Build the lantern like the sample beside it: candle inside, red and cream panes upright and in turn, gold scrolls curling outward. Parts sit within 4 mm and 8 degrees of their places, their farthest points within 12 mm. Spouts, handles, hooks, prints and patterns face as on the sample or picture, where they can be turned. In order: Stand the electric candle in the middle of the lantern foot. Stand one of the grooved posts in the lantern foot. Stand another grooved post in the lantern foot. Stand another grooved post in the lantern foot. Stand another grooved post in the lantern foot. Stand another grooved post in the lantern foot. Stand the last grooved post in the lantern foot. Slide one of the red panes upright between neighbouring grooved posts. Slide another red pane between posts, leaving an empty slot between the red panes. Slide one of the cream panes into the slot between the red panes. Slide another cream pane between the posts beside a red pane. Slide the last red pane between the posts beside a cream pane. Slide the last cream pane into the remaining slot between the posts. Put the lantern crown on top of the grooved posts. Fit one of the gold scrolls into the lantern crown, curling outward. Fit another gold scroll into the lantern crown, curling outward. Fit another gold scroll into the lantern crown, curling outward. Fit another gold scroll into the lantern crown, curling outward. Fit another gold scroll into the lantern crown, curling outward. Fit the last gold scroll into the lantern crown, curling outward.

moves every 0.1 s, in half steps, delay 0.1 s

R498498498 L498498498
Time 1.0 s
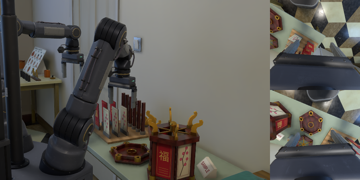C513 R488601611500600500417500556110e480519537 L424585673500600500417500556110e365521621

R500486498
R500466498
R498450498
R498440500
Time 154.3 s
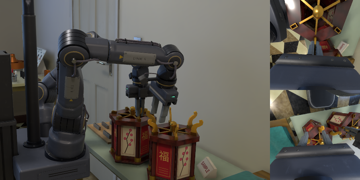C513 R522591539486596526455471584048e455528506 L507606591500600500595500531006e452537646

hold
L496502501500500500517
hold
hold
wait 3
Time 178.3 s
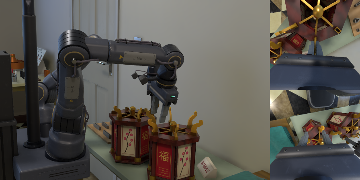C513 R522591539486596526455471584048e454528506 L523606608500600500521500598006e455540647

hold
hold
hold
hold
L496476499500500500504
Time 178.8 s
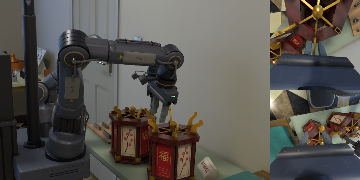C513 R523591539486596526455471584048e454528506 L523606608500600500521500598022e455540647

L496454501
L497436504
L498432514
L495450542500498500500
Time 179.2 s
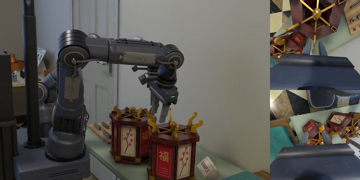C513 R522591539486596526455471584048e454528506 L523596609500600500521500598026e454539646

L494476576500496500500
L494500604500492500500
L493516620500488500500
L492526626500482500500
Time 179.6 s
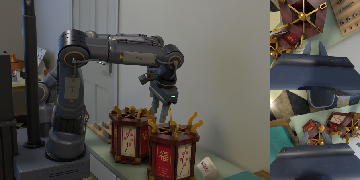C513 R522591539486596526455471584048e454528506 L522593627500600500516500599026e450536653

L491528620500478500500
L491532620502474500500e483504558
L493534622502470500500e485510556
L493538620500468498500
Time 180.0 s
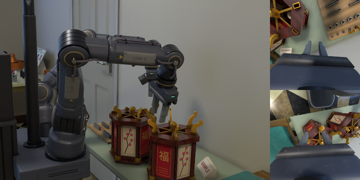C513 R522591539486596526455471584048e454528506 L521599653499600500499500600026e445535666

L493540622500468498500
L492538616500470500500
L493542618500470500500
L493546618500472500500
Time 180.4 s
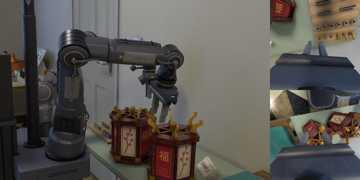C513 R522591539486596526455471584048e454528506 L520608679500600500475500597026e442538676

L492548616502476498500
L492550612502480498500
L492554612500484500500
L494558602500492500500
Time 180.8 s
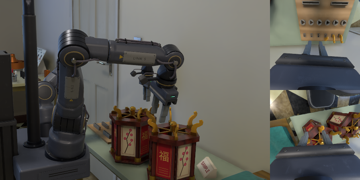C513 R522591539486596526455471584048e454528506 L519619704500600500459500591026e443546685

L493562594
L496560562502498498500
L497558534
L498546512
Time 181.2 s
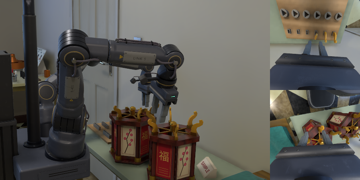C513 R522591539486596526455471584048e454528506 L518633721500600500456500590026e447557692

L498530502
L498512500
hold
hold
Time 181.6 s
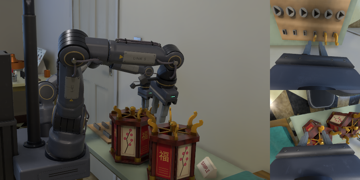C513 R522591539486596526455471584048e454528506 L518639722500600501456499590026e447560694

L500518498498518500500
L501538496498532500500
L500552498500528500500
L500552500500516500500
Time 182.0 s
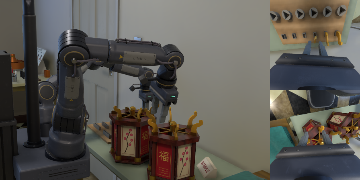C513 R522591539486596526455471584048e454528506 L518644722500600500469500595026e448562695

L498542500
L498526500
L498512500
hold
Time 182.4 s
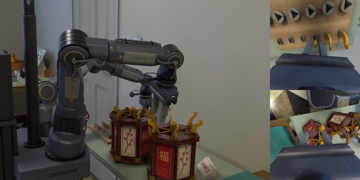C513 R522591539486596526455471584048e454528506 L519652722500600500474500597026e450566696

hold
L498498500500500500474
hold
hold
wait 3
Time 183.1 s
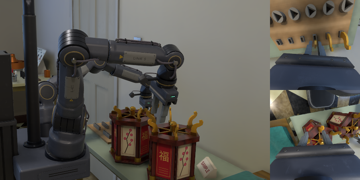C513 R522591539486596526455471584048e454528506 L519653722500600500474500597012e450567696

hold
hold
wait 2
L496476499
L495450495
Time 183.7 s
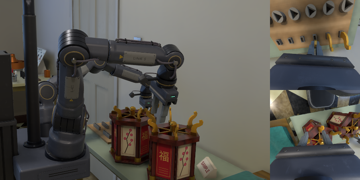C513 R522591539486596526455471584048e454528506 L519652722500600500474500597006e450567696

L488424474500502500500e477452492
L480410448500504500500
L470408424500506500500
L462416409500510500500
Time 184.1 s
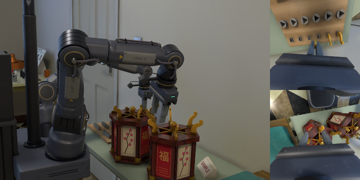C513 R522591539486596526455471584048e454528506 L516635714500600500476500597006e445556694

L459424400498514500500
L458428394498518502500
L456436392500520502500
L455440390500520502500
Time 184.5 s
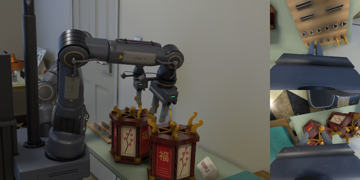C513 R522591539486596526455471584048e454528506 L507619692500600500487500599006e434538686

L454442392498522502500
L455444390498524502500
L455446386500522500500
L453450385500520500500
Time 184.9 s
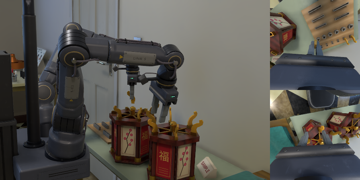C513 R522591539486596526455471584048e455528506 L498607669500600500503500600006e424528678

L453452385500520500500
L451454385498518502500
L452458383498514502500
L452464383500510500500e492488476
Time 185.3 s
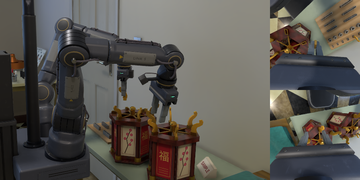C513 R522591539486596526455471584048e455528506 L488597643500600500517500599006e417522671

L456474392500506500500
L460488407
L472512433
L482532461
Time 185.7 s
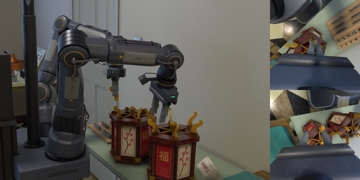C513 R522591539486596526455471584048e455528506 L479593621500600501521499598006e416520666

L491538482
L494530497
L498514502
L498504502
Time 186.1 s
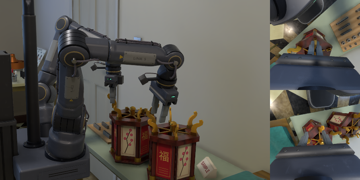C513 R523591539486596526455471584048e455528506 L478600618500600501521500598006e419520664

hold
hold
L498504502
L498510502
L498514502
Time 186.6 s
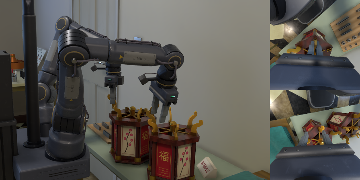C513 R522591539486596526455471584048e455528506 L478601618500600500521500598006e419520664

L498516502
L498518502
L498518502
L496520501
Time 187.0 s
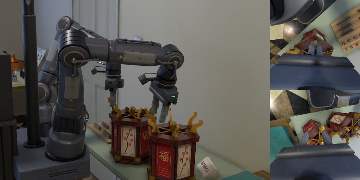C513 R522591539486596526455471584048e455528506 L478604618500600500521500598006e420520664

L496522501
L496518501
L495514503
L497508504
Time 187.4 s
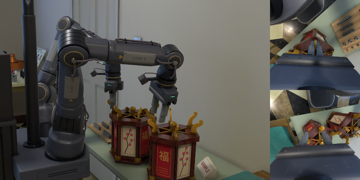C513 R522591539486596526455471584048e455528506 L478606618501600500521500598006e421521664

L498502502
hold
L498500502
hold
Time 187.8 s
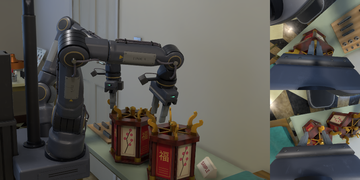C513 R522591539486596526455471584048e455528506 L478606618500600500521500598006e421521664

hold
L498500502500500500516
hold
hold
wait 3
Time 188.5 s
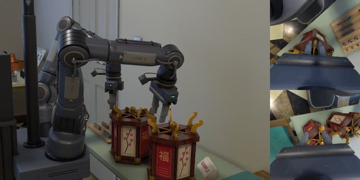C513 R522591539486596526455471584048e455528506 L478606618500600500521500598022e421521664

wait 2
L496478501500500500504
L496454501
L499434504
L502432514
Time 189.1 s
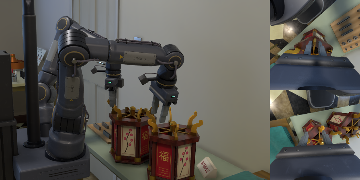C513 R523591539486596526455471584048e455528506 L478602618500600500521500598024e419520664

L511452546
L520478580498498500500
L528502606500492500500
L532516618500486500500
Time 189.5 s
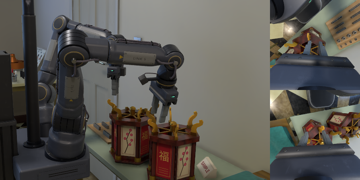C513 R522591539486596526455471584048e455528506 L481591627500600500520500598026e414519667

L531524620500480500500
L531530622500476500500
L531534620502472498500
L531536620502468498500
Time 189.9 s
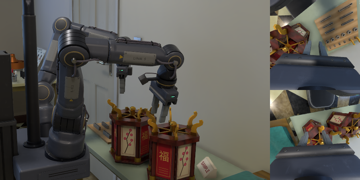C513 R522591539486596526455471584048e455528506 L488596653499600499506501600026e414522673

L532536618500468498500
L533540621500466500500
L532540618502468500500
L530542616502470498500
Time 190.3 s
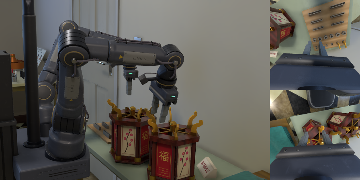C513 R522591539486596526455471584048e455528506 L496605679500600499482501598026e420527679

L530544614500470498500
L532548616500472498500e546556544
L531550610502480498500
L529554610502484500500
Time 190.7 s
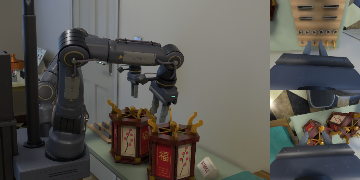C513 R522591539486596526455471584048e454528506 L503615705500600500461500592026e429536687

L528556602500490500500
L526562593500496498500
L518562564
L510560536
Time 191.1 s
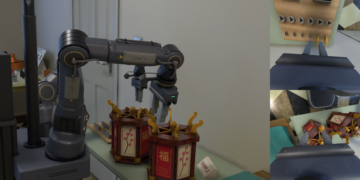C513 R523591539486596526455471584048e454528506 L509627727500600500453500588026e440552695

L504546511
L500530502
L498514498
L498504498
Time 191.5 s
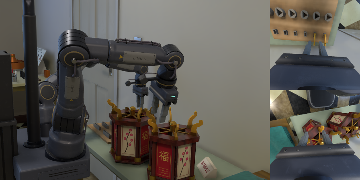C513 R522591539486596526455471584048e454528506 L511637732500600500453500588026e443560698

hold
hold
hold
L500516500
L500536500
